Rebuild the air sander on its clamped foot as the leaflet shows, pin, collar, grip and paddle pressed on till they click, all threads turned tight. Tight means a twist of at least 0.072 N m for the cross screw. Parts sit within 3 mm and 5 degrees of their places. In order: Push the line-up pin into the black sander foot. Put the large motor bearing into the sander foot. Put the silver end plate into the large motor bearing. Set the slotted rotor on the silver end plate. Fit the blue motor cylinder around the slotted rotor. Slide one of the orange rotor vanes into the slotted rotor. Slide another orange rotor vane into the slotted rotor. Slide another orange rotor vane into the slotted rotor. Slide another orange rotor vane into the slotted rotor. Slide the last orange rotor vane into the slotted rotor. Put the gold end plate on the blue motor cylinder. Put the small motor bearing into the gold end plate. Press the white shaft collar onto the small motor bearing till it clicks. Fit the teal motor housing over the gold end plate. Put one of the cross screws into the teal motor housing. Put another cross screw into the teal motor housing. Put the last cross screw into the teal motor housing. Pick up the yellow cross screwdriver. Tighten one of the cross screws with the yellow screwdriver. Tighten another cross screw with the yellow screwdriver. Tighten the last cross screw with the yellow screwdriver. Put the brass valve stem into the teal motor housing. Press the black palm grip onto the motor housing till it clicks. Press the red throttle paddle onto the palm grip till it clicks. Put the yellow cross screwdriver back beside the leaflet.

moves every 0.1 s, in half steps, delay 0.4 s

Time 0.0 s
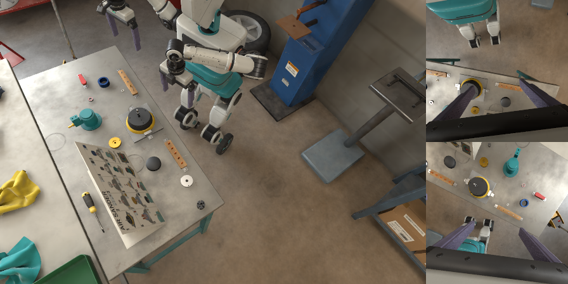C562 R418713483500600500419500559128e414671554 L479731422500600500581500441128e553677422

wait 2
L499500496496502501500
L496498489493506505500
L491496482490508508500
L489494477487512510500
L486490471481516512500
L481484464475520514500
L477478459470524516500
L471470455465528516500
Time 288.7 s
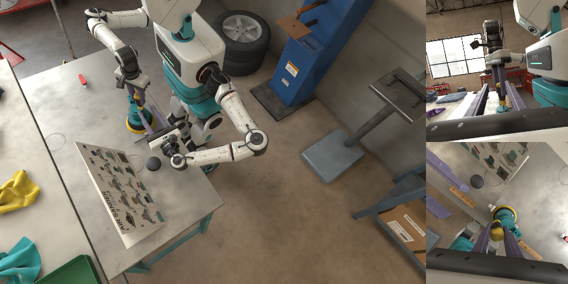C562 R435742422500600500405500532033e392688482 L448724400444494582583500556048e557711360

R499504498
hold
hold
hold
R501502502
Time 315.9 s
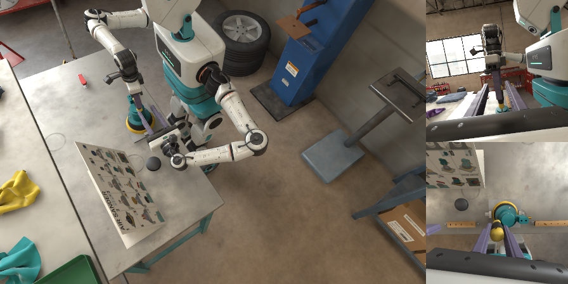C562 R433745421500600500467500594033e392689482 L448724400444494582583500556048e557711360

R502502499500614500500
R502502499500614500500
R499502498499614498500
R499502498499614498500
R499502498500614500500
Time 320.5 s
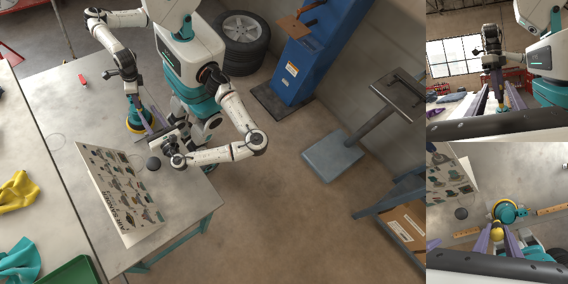C562 R434744421500600500471500596033e392689483 L448724400444494582583500556048e557711360

hold
hold
hold
R500502500
R500504500500506500500
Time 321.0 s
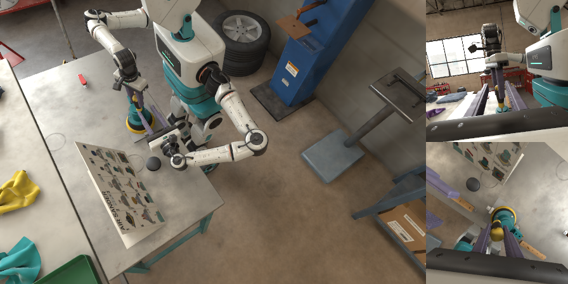C562 R433744421500600500411500546033e391690482 L448724400444494582583500556048e557711360

R500504500500534500500
R501504502500566500500
R501504502500592500500e503478507
R501502502500606500500
R500502500502612499500
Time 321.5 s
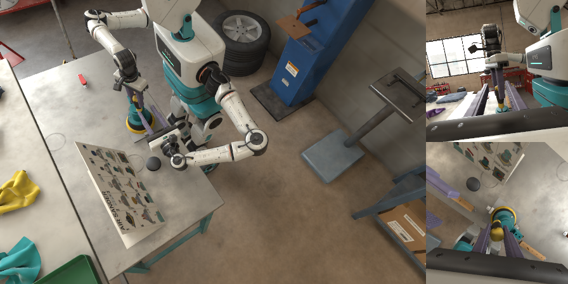C562 R433745421500600500413500550033e391690482 L448724400444494582583500556048e557711360

R502502499502614499500
R502502499500614500500
R503502501500614500500e509472507
R500502500499614498500
R500502500499614498500
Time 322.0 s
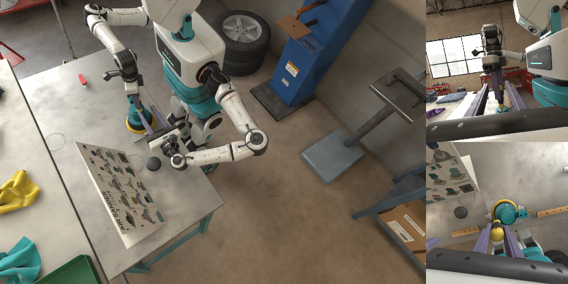C562 R433745421500600500489500599033e392685484 L448724400444494582583500556048e557711360

R502502499500614500500
R502502499502614499500e517468504
R502502499502614499500
R502502499500614500500
R500502500500612500500
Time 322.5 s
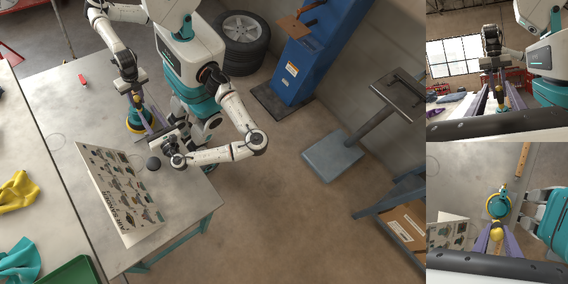C562 R434745421500600500583500556033e395678486 L448724400444494582583500556048e557711360

R500502500500612500500
R500502500500614500500e526466507
R500502500500614500500
R500502500500614500500
R500502500500614500500
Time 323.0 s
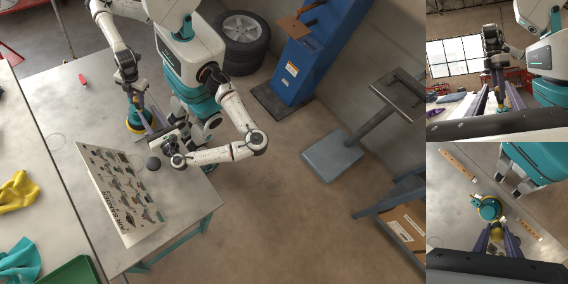C562 R434745421500600500588500452033e399669487 L448724400444494582583500556048e557711360

R500502500500614500500
R500502500500610500500e539466502
R500502500500598500500
R500502500500580500500
R500502500500546500500
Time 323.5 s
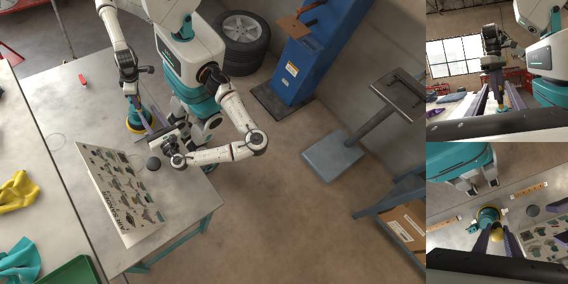C562 R433745421500600500498500400033e407660489 L448724400444494582583500556048e557711360

R500502500500516500500
hold
hold
R500498500
R500494500500490500500
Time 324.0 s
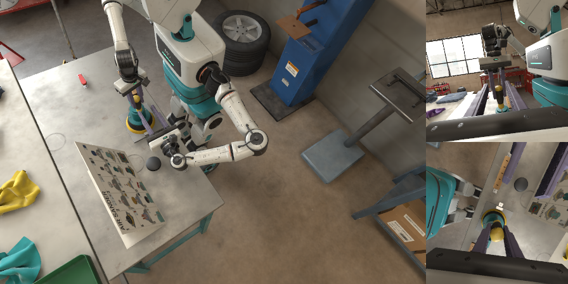C562 R433745421500600500434500425033e415653490 L448724400444494582583500556048e557711360

R499494498500462500500
R499496498500432500500
R499498498500408500500
R500500500500394500500
R502500499500388500500
R502500499500388500500
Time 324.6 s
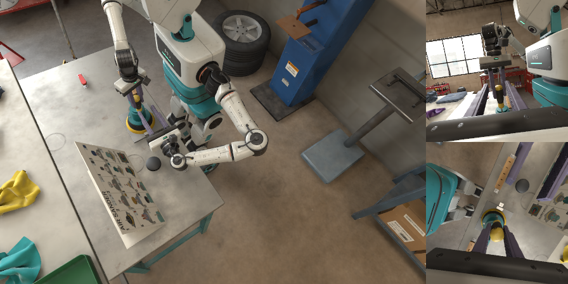C562 R433744421500600500443500418033e414654490 L448724400444494582583500556048e557711359

R500500500500388500500
R500500500500386500500
R501500502500386500500e481528495
R503500501500386500500
R503500501500386500500
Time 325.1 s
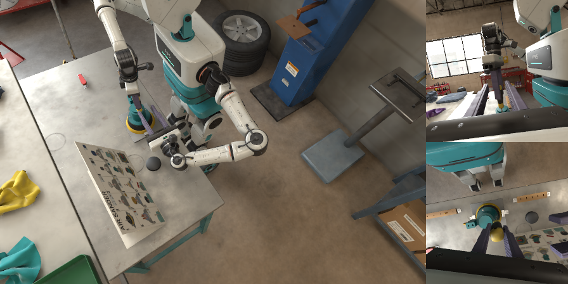C562 R434744421500600500537500407033e404663488 L448724400444494582583500556048e557711360

R500500500500388500500
R500500500500388500500
R500500500500386500500
R499500503500386500500e489524494
R499500503500386500500
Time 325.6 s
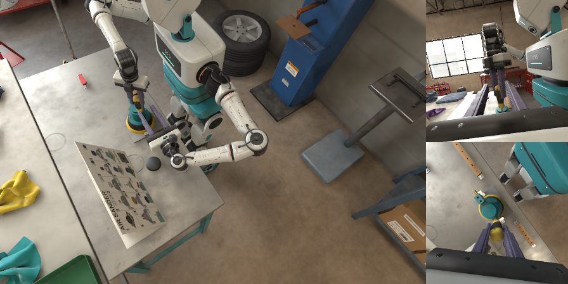C562 R434744421500600500600500490033e398672487 L448724400444494582583500556048e557711360

R501500502500386500500
R500500500501388502500
R498500501501388502500
R500500500502386499500
R500500500502386499500
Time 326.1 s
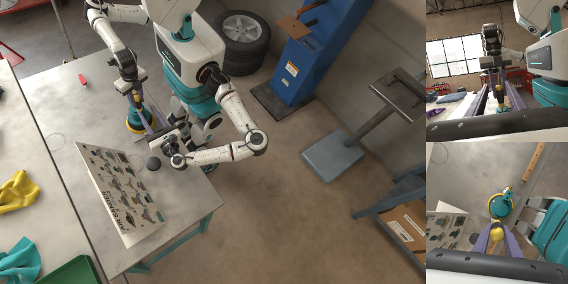C562 R434744421500600500555500584033e394680485 L448724400444494582583500556048e557711360

R498500501500388500500e498514494
R498500501500400500500
R500500500500420500500
R499500498500454500500
hold
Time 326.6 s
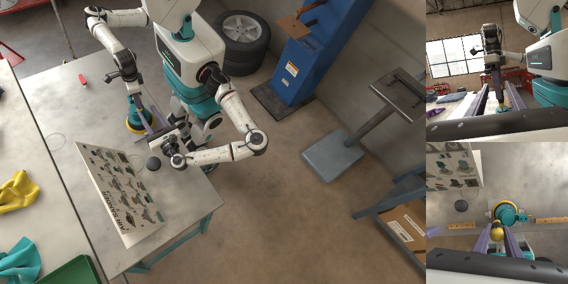C562 R434744421500600500452500588033e392687483 L448724400444494582583500556048e557711360

hold
hold
R500502500
R500506500500504500500
R501506502500534500500
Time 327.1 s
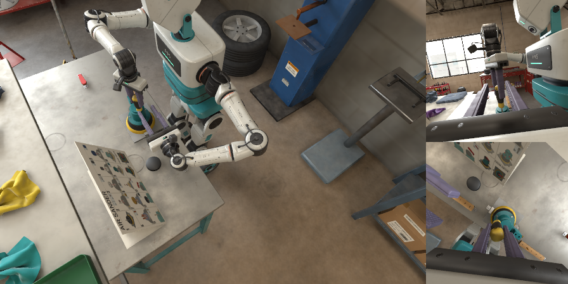C562 R433744421500600500411500545033e391690482 L448724400444494582583500556048e557711360

R501504502500566500500
R503502501500592500500
R503502501502606499500
R502502499502612499500
R500502500502614499500e507476506
R501502502500614500500
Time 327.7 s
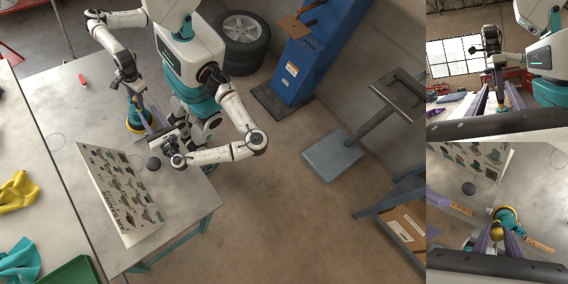C562 R433745421500600499426500567033e391689483 L448724400444494582583500556048e557711360

R501502502500614500500
R502502499500614500500
R502502499501614497500e511470506
R502502499501614497500
R502502499500614500500
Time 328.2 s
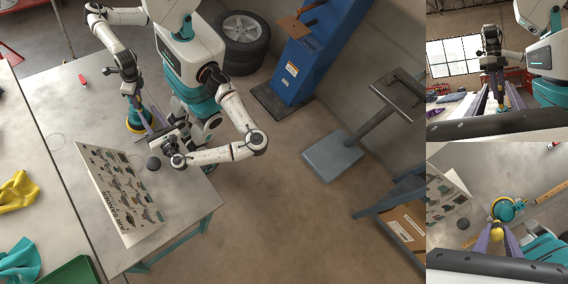C562 R434745421500600500522500598033e393683484 L448724400444494582583500556048e557711360

R502502499500614500500
R500502500499614498500
R500502500499612498500
R499502498500612500500e524468506
R501502497502614499500
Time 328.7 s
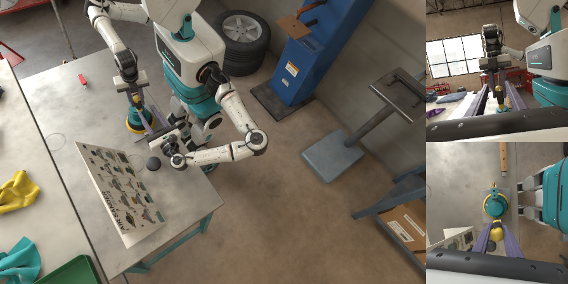C562 R434745421499600500597501526033e396675486 L448724400444494582583500556048e557711360

R500502500500614500500
R500502500500614500500
R500502500500614500500
R500502500500614500500e536462505
R500502500500608500500
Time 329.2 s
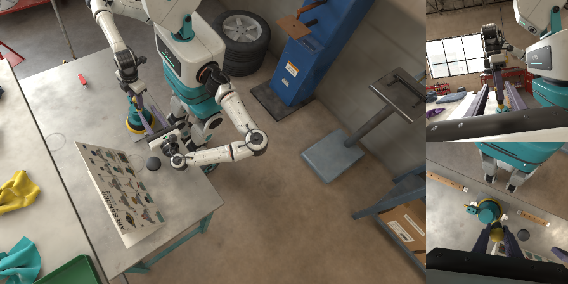C562 R433745421500600500568500426033e401667488 L448724400444494582583500556048e557711360

R500500500500490500500
hold
hold
hold
hold
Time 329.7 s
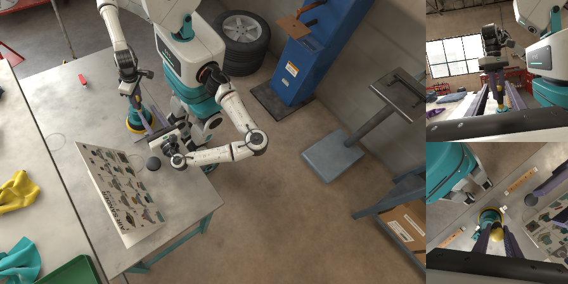C562 R433745421500600500469500405033e410657489 L448724400444494582583500556048e557711360

R500502500500514500500
R499502498500530500500
R499502498500534500500
R500502500500530500500
R500502500500518500500
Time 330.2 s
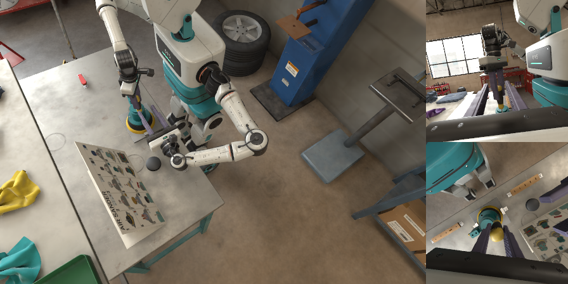C562 R433745421500600500492500400033e407660489 L448724400444494582583500556048e557711360

hold
R500502500500504500500
hold
hold
R500502500500496500500
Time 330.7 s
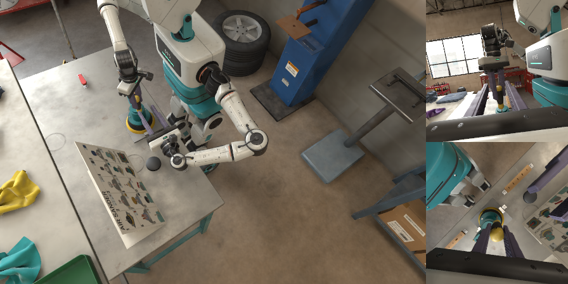C562 R433745421500600500469500405033e409658489 L448724400444494582583500556048e557711360

R500498500500488500500
R499482498500486500500
R499468498500482500500
R496474495500454500500
R490490491500422500500
R487498488500404500500
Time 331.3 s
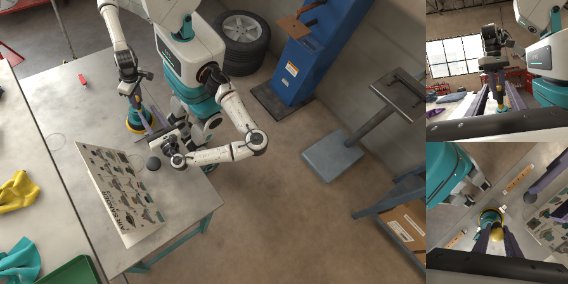C562 R433745421500600500472500404033e409658489 L448724400444494582583500556048e557711360

R487500488500396500500
R487500490500392500500
R486500491500392500500
R483500494500392500500
R484500498499392498500e480526499
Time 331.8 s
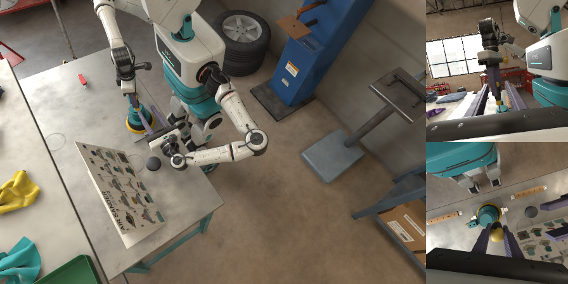C562 R431740419500600500526500404033e405662488 L448724400444494582583500556048e557711360

R483500500499392498500
R481500501500392500500
R482500503500394500500
R483498505500394500500
R483500507500392500500
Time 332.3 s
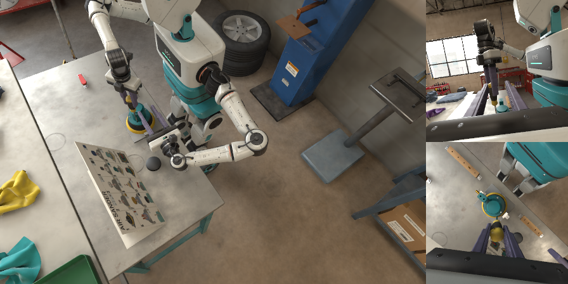C562 R427740417500600500596500473033e398672486 L448724400444494582583500556048e557711360

R484500509500392500500
R483500511500392500500
R483500511500392500500e487516510
R486500512500392500500
R486500512501392502500
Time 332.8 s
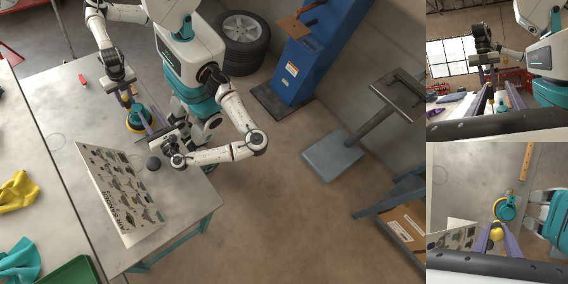C562 R422740418500600500573500569033e393680487 L448724400444494582583500556048e557711360

R488502513501392502500
R491504514500392500500
R494504517500392500500
R494504517501394502500e490508513
R496504517503400501500e495490515
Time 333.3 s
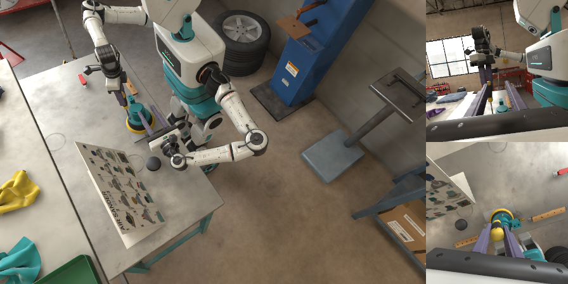C562 R418740421500600500478500598033e388686489 L448724400444494582583500556048e557711360

R497504514502410499500e495492515
R498502512500432500500e493506509
R499502507500456500500e495510504
R499502503500478500500
R501504502
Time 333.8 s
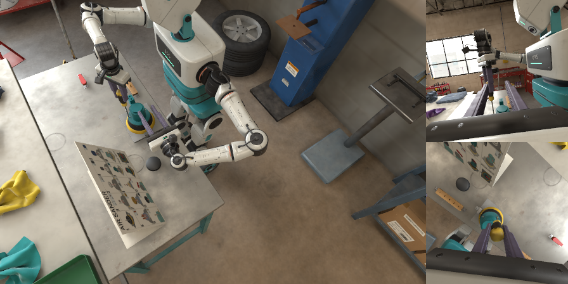C562 R416742426500600500406500534033e385689493 L448724400444494582583500556048e557711360

R500502500
R500500500500500500500
R500500500
hold
hold
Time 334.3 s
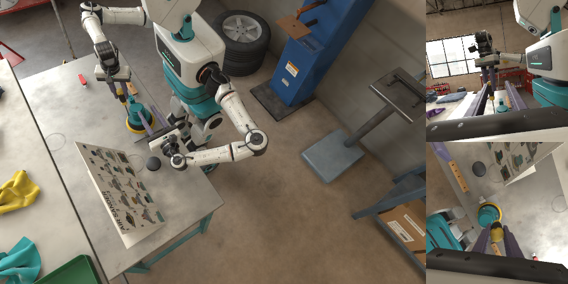C562 R416742427500600500400500497033e384690494 L448724400444494582583500556048e557711360

R500502500
R500506500
R500506500
R500506500
hold
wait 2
